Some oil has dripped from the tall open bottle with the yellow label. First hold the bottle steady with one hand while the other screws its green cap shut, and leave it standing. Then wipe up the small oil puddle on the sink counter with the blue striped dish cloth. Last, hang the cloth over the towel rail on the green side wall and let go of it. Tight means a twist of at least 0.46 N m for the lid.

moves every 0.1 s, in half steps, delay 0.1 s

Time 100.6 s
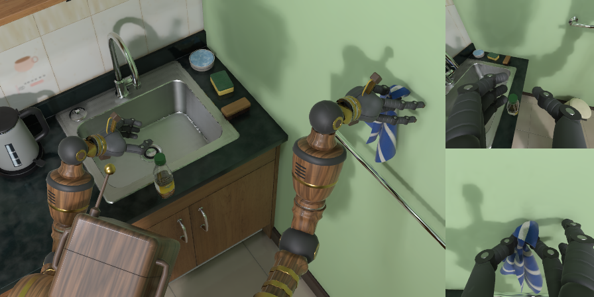C553 R600779498577530556558500419000t500492646i523578645m500508649r477577645e542836425 L435839517564550558567501426042t500531645i523471646m500471647r477471647e381879435

R498584499494500509500
R498584499494502509500
R499582497494502509500
R501578498494500509500
R501572498494500510500
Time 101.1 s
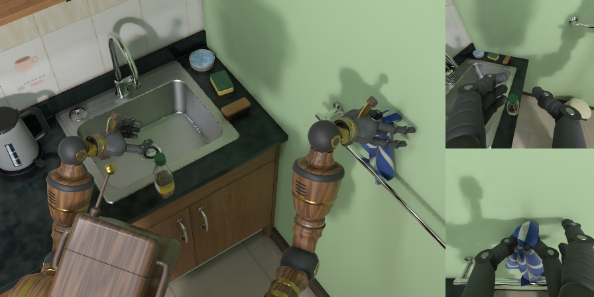C553 R599803498575539553558500418000t500492646i523578645m500508649r477577645e542850419 L435839517564550558567501426042t500531645i523471646m500471647r477471647e381879435

R498566499490500513500
R496562499490500513500
R496560499490500513500
R498554499490500513500
R499544497492500510500
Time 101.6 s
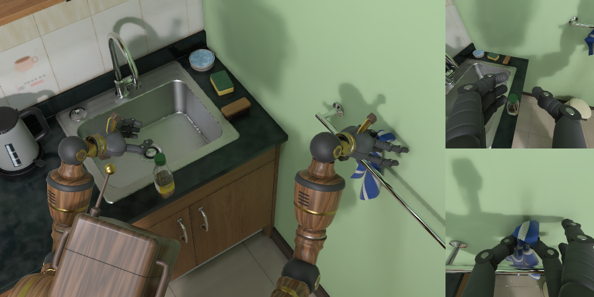C553 R599822498570551550558500419000t500492646i523578645m500508649r477577645e543857415 L435839517564550558567501426042t500531645i523471646m500471647r477471647e381879435

R499532497494500509500
R498516499
hold
hold
R501498498
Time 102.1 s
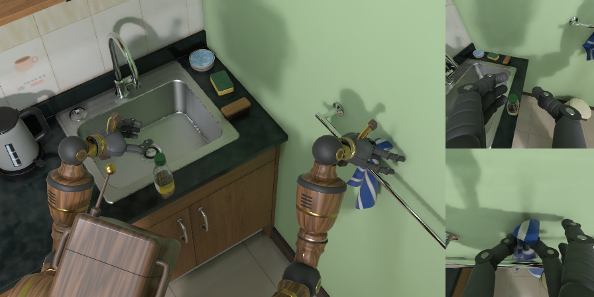C553 R598830498566558548558501418000t500492646i523578645m500508649r477577645e544859414 L435839517564550558567501426042t500531645i523471646m500471647r477471647e381879435

hold
hold
hold
hold
hold
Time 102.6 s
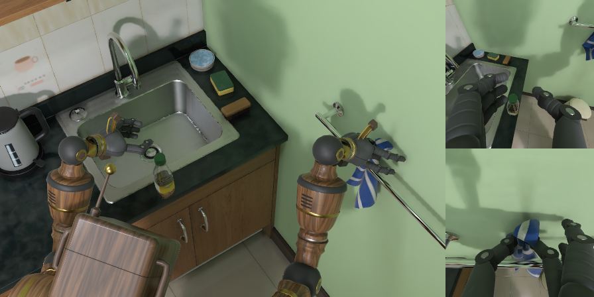C553 R598830498566558548558501419000t500492646i523578645m500508649r477577645e544859414 L435839517564550558567501426042t500531645i523471646m500471647r477471647e381879435

hold
hold
hold
hold
hold
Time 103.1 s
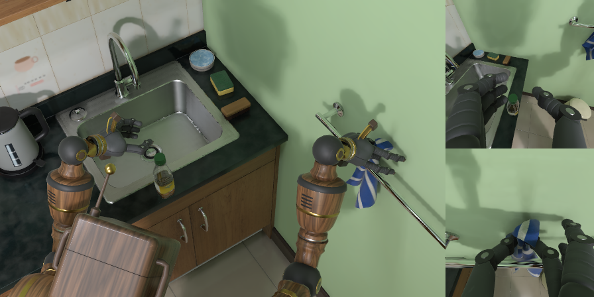C553 R598830498566558548558501419000t500492646i523578645m500508649r477577645e544859414 L435839517564550558567501426042t500531645i523471646m500471647r477471647e381879435

hold
hold
hold
hold
hold
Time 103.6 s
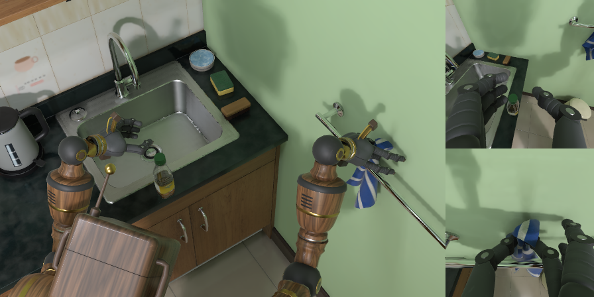C553 R598830498566558548558501419000t500492646i523578645m500508649r477577645e544859414 L435839517564550558567501426042t500531645i523471646m500471647r477471647e381879435

R488498491505500493500
R476498484507500488500
R471498480510500487500
R471500480510500485500
R470506479510500485500
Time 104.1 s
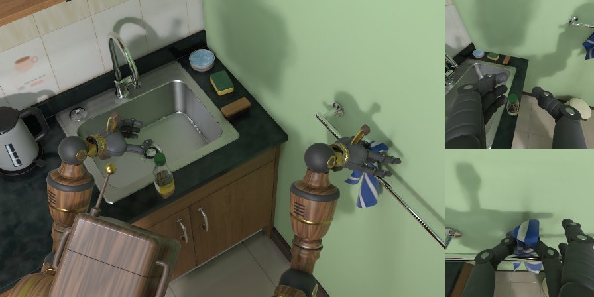C553 R594829495570550550558500419000t500492646i523578645m500508649r477577645e541865411 L435839518564550558567501426042t500531645i523471646m500471647r477471647e381879435

R470512479510500485500
R468514478510500485500
R470516479510500485500
R473520481510500487500
R477526482510502487500
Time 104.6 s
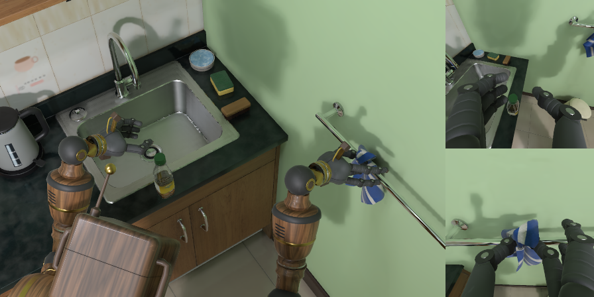C553 R586832490576534555559500419000t500492646i523578645m500508649r477577645e532878403 L435839518564550558567501426042t500531645i523471646m500471647r477471647e381879435

R480530485510502485500
R481532488510500485500
R488538493510500485500
R495542496510500485500
R500548500510500487500
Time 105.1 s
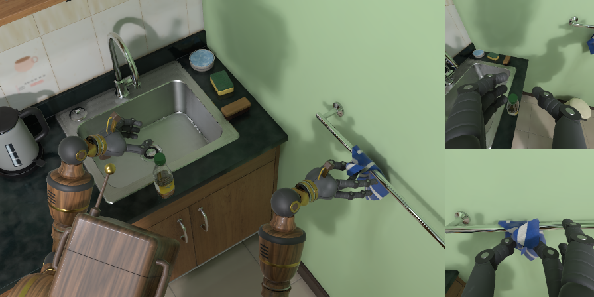C553 R581841486580518557558500419000t500492646i523578645m500508649r477577645e523890392 L435839517564550558567501426042t500531645i523471646m500471647r477471647e381879435

R506548502509500488500
R507542505508500490500
R507532505505500493500
R504516501
hold
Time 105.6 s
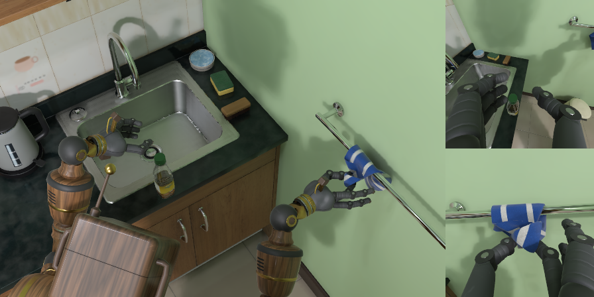C553 R582852487581506558558500419000t500492646i523578645m500508649r477577645e521896383 L435839517564550558567501426042t500531645i523471646m500471647r477471647e381879435

hold
hold
hold
R500500500
hold
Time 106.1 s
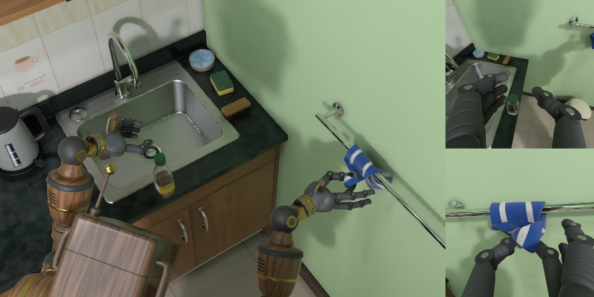C553 R582853487581505558558500419000t500492646i523578645m500508649r477577645e521896382 L435839517564550558567501426042t500531645i523471646m500471647r477471647e381879435

hold
hold
hold
Rt500523486i500504498m500463474r500504498
Rt500500496i500513493m500491491r500514492
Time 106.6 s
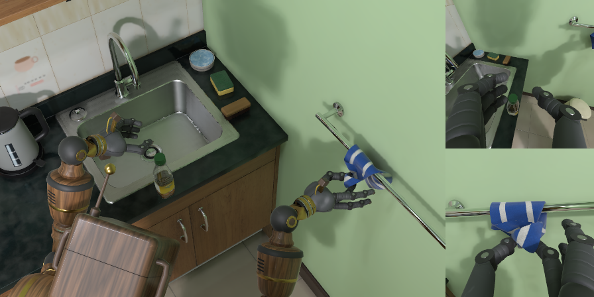C553 R582853487581505558558500419000t500492646i523578645m500508649r477577645e521896382 L435839517564550558567501426042t500531645i523471646m500471647r477471647e381879435

Rt500477500i500522486m500520498r500516491
Rt500474500i500519487m500528498r500519488
Rt500468500i500513491m500532500r500515489
Rt500482500i500507494m500518500r500509493
Rt500492500m500506500r500505496
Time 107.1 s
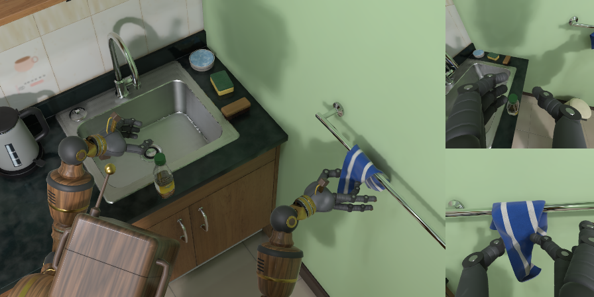C553 R582853487581505558558500419042t500471645i523599632m500530647r477598633e521896382 L435839517564550558567501426042t500531645i523471646m500471647r477471647e381879435

Rt500499500m500499500
hold
hold
hold
hold
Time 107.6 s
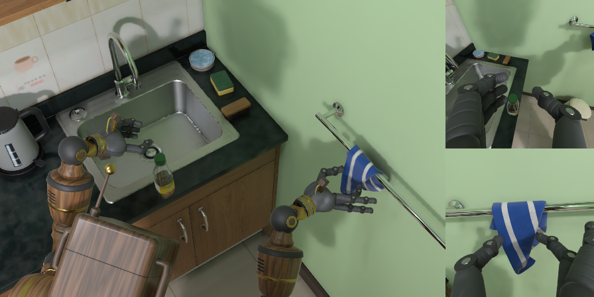C553 R582853487581505558558500419056t500462645i523602629m500536646r477603629e521896382 L435839517564550558567501426042t500531645i523471646m500471647r477471647e381879435

hold
hold
hold
hold
hold
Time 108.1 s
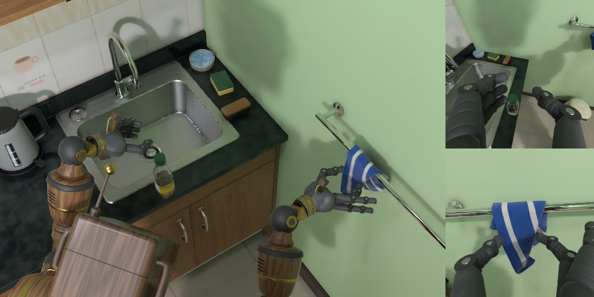C553 R582853487581505558558500419056t500462645i523602629m500536646r477603629e521896382 L435839517564550558567501426042t500531645i523471646m500471647r477471647e381879435

hold
hold
hold
hold
R483498489
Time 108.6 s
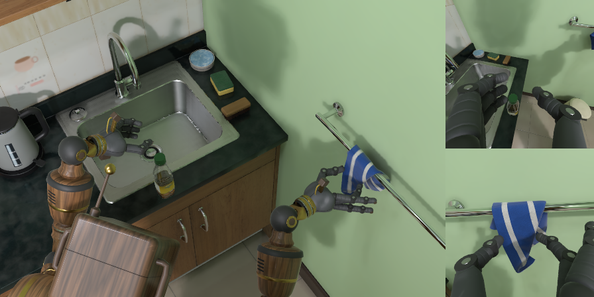C553 R582853487581505558558500419056t500462645i523602629m500536646r477603629e521896382 L435839517564550558567501426042t500531645i523471646m500471647r477471647e381879435

R466498478
R456494469500494500500
R451488465500486500500
R447482461499480502500
R445480461499476504500
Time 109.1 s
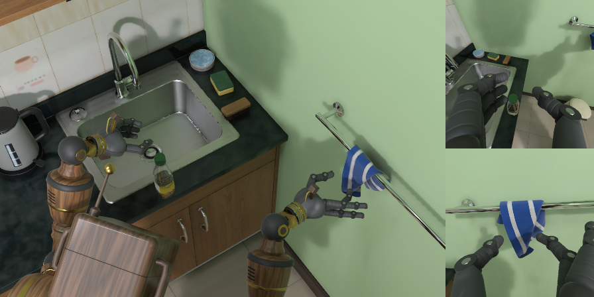C553 R573852481578506562562500422056t500462645i523602629m500536646r477603629e513899377 L435839518564550558567500426042t500531645i523471646m500471647r477471647e381879435

R450480465497476503500
R456482469497478503500
R466486478499482504500
R476490484499486502500
R488494491500492500500
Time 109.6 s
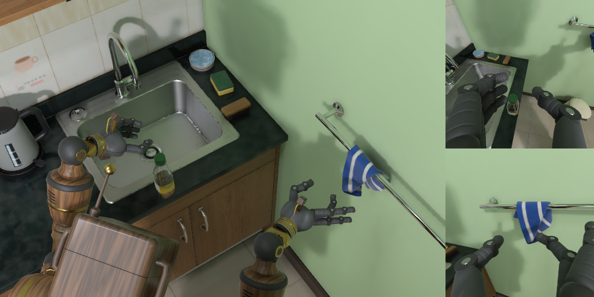C553 R560847472563509577577500436056t500462645i523602629m500536646r477603629e510902369 L435839517564550558567501426042t500531645i523471646m500471647r477471647e381879435

R497498497
hold
hold
hold
hold
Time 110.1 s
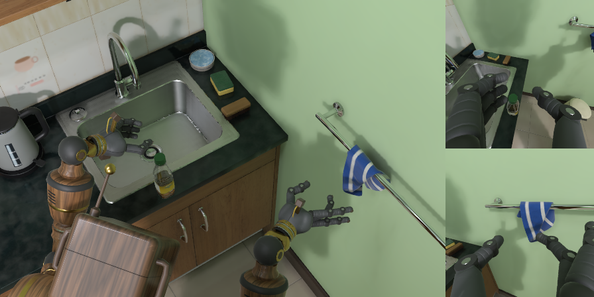C553 R558846471561510579579500439056t500462645i523602629m500536646r477603629e510902367 L435839517564550558567501426042t500531645i523471646m500471647r477471647e381879435

hold
hold
hold
hold
hold
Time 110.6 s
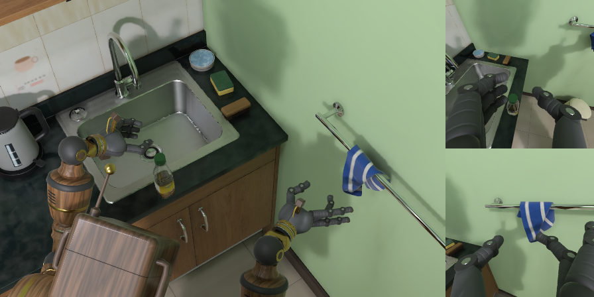C553 R558846471561510579579500439056t500462645i523602629m500536646r477603629e510902367 L435839517564550558567501426042t500531645i523471646m500471647r477471647e381879435

hold
hold
hold
hold
hold
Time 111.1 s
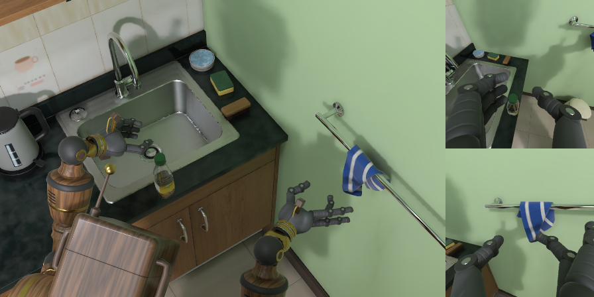C553 R558846471561510579579500439056t500462645i523602629m500536646r477603629e510902367 L435839517564550558567501426042t500531645i523471646m500471647r477471647e381879435

hold
hold
hold
hold
hold
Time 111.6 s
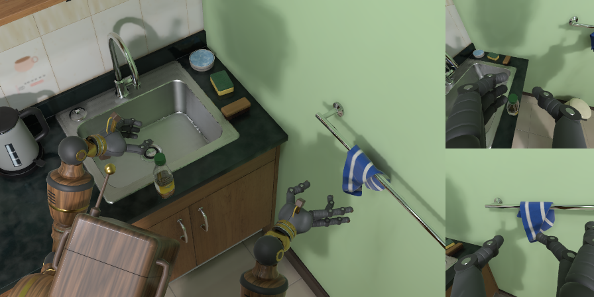C553 R558846471561510579579500439056t500462645i523602629m500536646r477603629e510902367 L435839517564550558567501426042t500531645i523471646m500471647r477471647e381879435

done
